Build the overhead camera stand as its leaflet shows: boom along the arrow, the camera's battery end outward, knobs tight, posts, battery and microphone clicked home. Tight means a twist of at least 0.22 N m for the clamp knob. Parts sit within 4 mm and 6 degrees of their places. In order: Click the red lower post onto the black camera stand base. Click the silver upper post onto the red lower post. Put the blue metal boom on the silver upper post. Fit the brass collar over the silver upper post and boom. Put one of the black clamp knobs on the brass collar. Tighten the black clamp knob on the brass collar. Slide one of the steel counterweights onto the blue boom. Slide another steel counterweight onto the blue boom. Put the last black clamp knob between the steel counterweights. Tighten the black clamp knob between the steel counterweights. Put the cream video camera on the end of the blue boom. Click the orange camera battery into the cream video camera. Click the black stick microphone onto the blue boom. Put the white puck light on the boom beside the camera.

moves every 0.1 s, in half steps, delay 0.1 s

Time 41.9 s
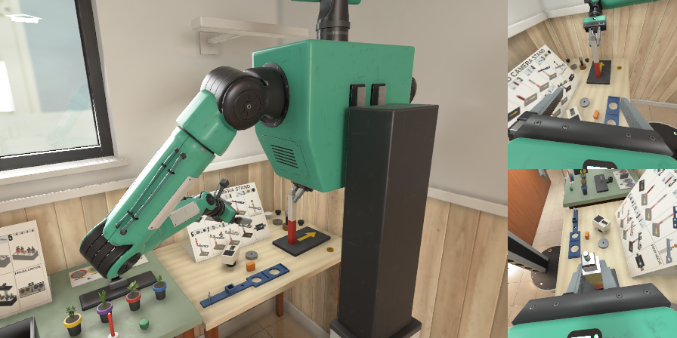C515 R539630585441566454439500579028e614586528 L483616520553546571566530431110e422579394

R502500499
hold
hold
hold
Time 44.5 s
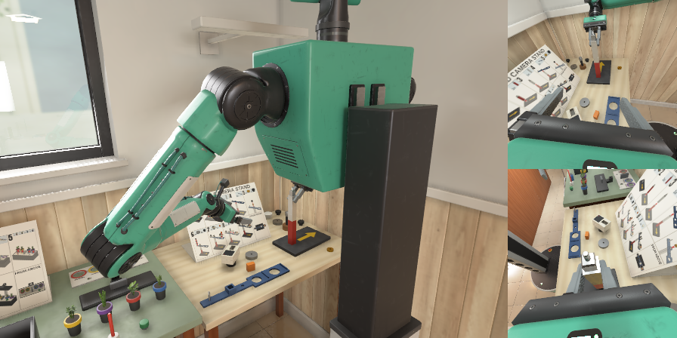C515 R539630585441566454439500579028e614587527 L483616521553546571566530431110e422579394

hold
R502496499 L501500497500500500460
R513484509502500499500 L494520492496500500460
R530466519 L485546483491502500460
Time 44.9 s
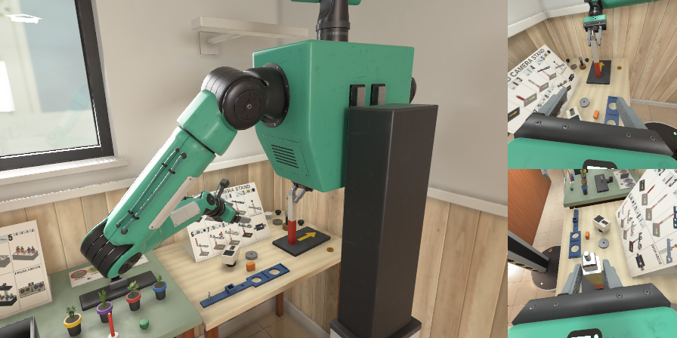C515 R539630585441566454439500579040e614587528 L483616521553546571566530431084e422579394

R548446523500502500500 L477572472487502500481
R558432517499504503500 L472592463483502502500
R554440479498510505500 L472602458479504502500
R541456434496516506500 L474602457478506500500
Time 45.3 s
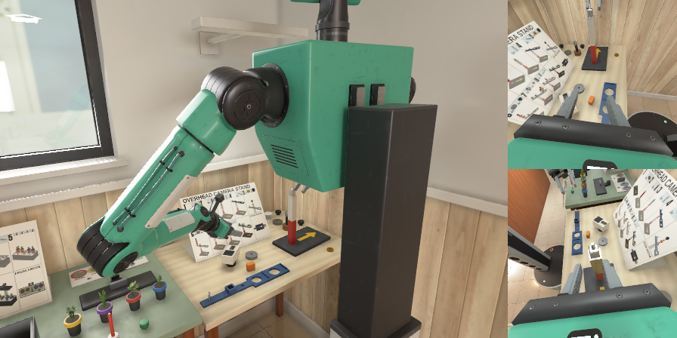C515 R550618589439566456441499581040e621584529 L477634515554554564564522427055e421577393

R528474405495518507500 L475602455476506501500
R519484396494518510500 L475604452472506503500
R516486395494520510500 L474604453470508506500e503508528
R521484400495518507500 L474600457471508510500e501508533
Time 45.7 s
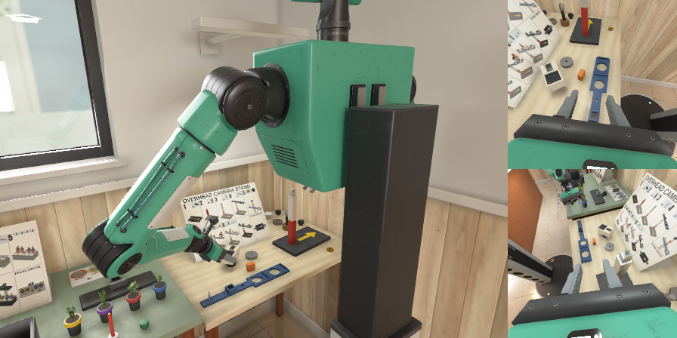C515 R556612567429561464455499589040e637590505 L471659504556568547560506420055e423579396

R533474407497516504500 L482586469478506509500
R545466412500516500500 L494566483486504507500
R545468412502518495500e544488392 L501536493
R538476411501520493500e531486385 L501512497
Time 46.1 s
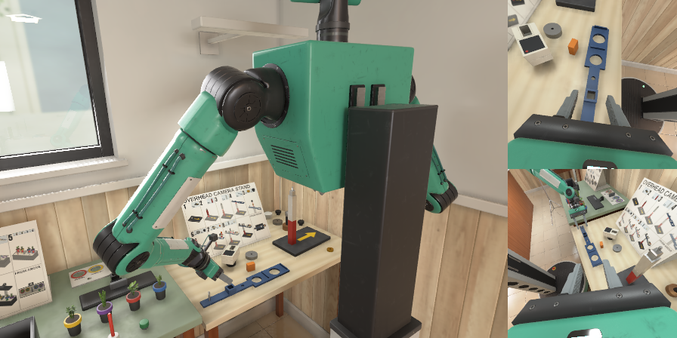C515 R563607550425561473465499594040e646589487 L469674500554575538557500418055e425582401

R527484421502518495500
R516490438502516495500
R509494464
hold
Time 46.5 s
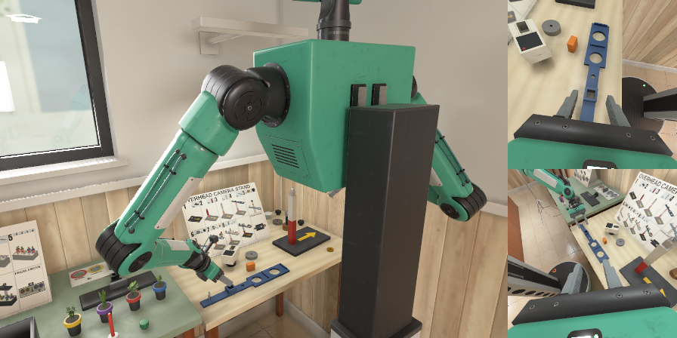C515 R568604535425565484478499597040e651585463 L469674500554575538557500418055e425582402

R502500499500500500500
L502498499
hold
hold
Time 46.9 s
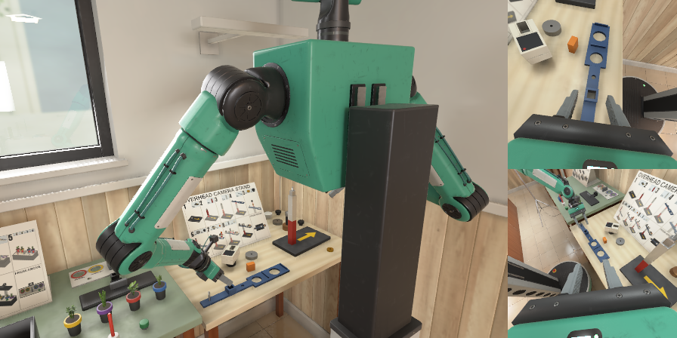C515 R568604535425565484478499598040e652585463 L469674500554575537557500418055e425582402

R500498496 L500498496
R500500496 L500498496
hold
hold
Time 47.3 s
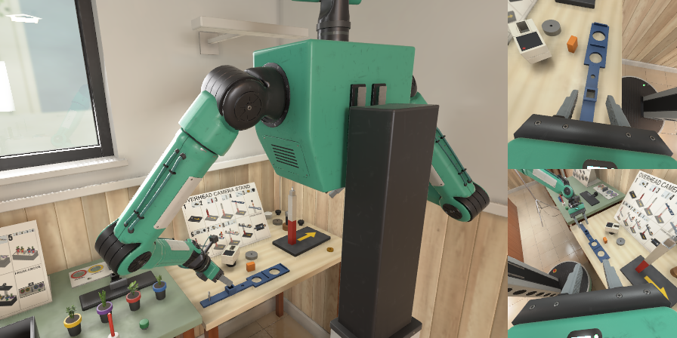C515 R568604534426565484478499597040e651585462 L469674500554575538557500418055e425582401

L509522504
L516548510
L520558512
L517554511498500501500
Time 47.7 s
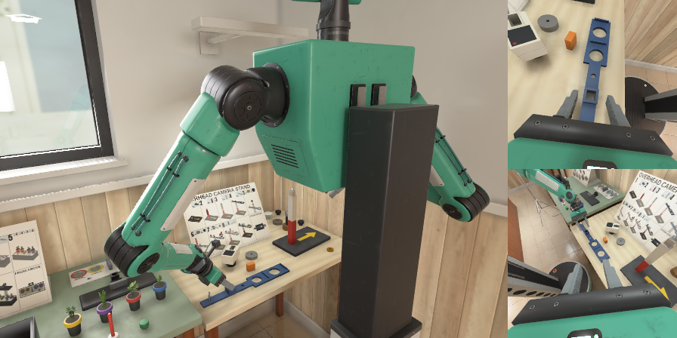C515 R568604534426565484478499597040e651585462 L472682502554575537557500418055e431587405

L513540507
L506522504
L502508499
hold
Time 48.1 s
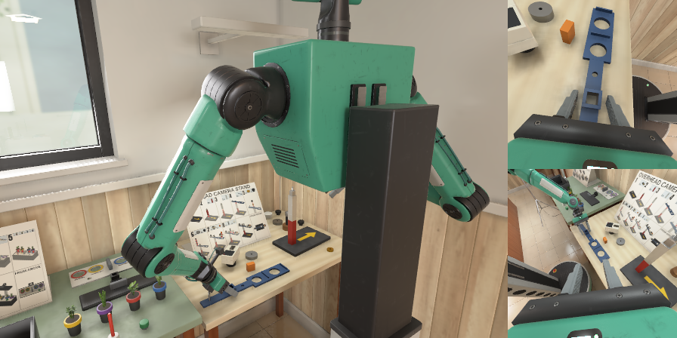C515 R568604534426565484478499597040e651585463 L473688503554576537557500418055e435589409

hold
L502498499500500500460
L502498499500500500460
L501498497500500500460
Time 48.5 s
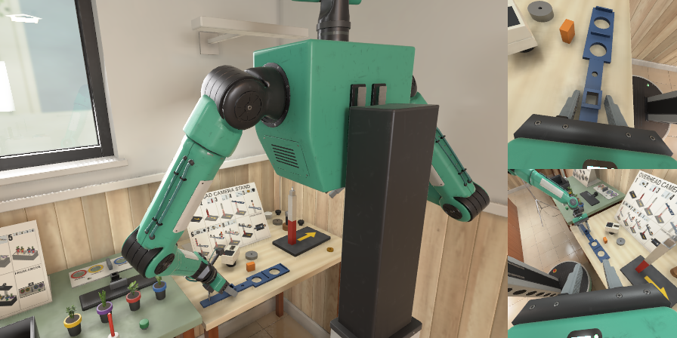C515 R568604534425565484478499597040e651585463 L474688503554576537557500418032e435589409

L501500497500500500468
hold
hold
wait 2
L505474504
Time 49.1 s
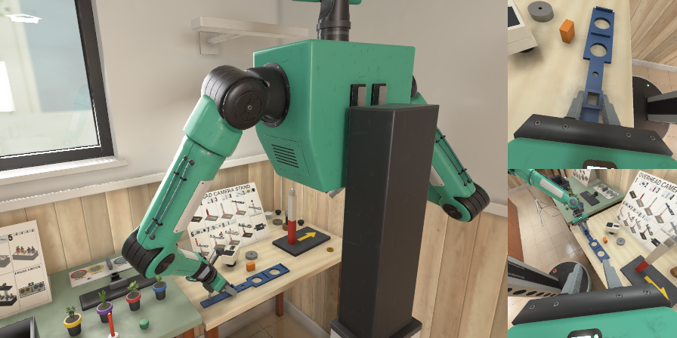C515 R568604534425565484478499597040e651585463 L474688503554576537557500418032e435589409

L514448515
L532428536e473484509
R501498497 L548424550503500496500e483490524
L558422560e495496534
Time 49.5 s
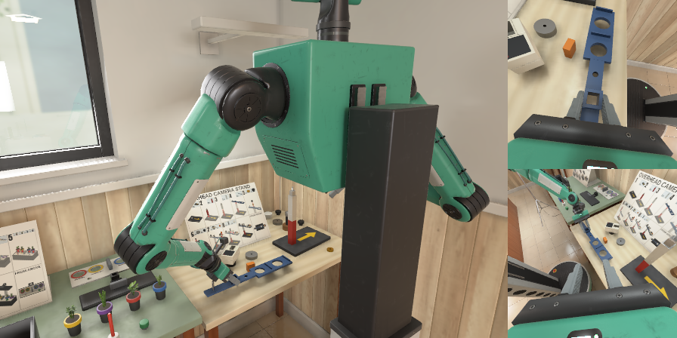C515 R568604534425565484478499597040e652585463 L478678508553577537557500418032e431587409

L560426561e504500538
L561428559501498497500e508502543
L562428556503498496500e511504544
L565426552
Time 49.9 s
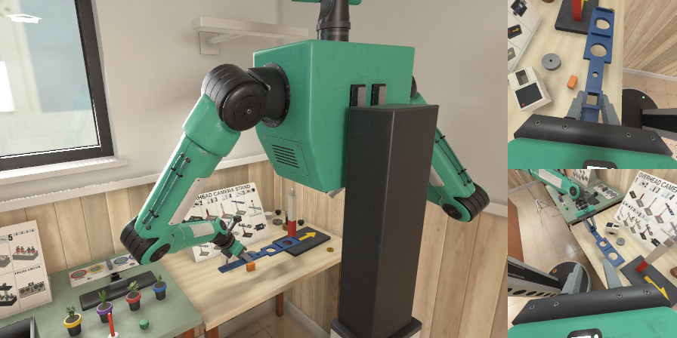C515 R568604534425565484478499597040e652585463 L493661523553576537558500418032e432587420

L564426550503500496500
L567424547
L569422543503498496500
L567422540e525502548
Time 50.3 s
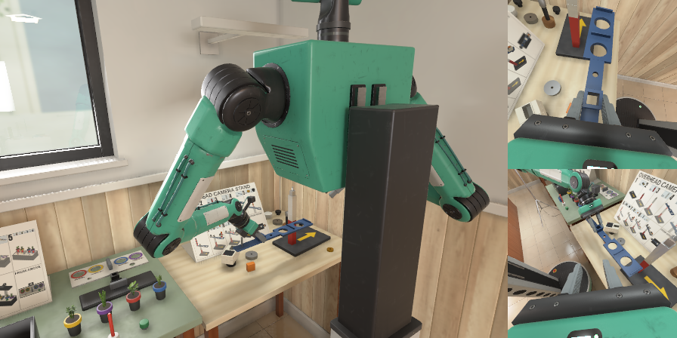C515 R568604534425565484478499597040e652585462 L507645533553576538559500419032e437588429

L566422538e523498553
L566422541
L566422545503500496500
L560424552503498496500
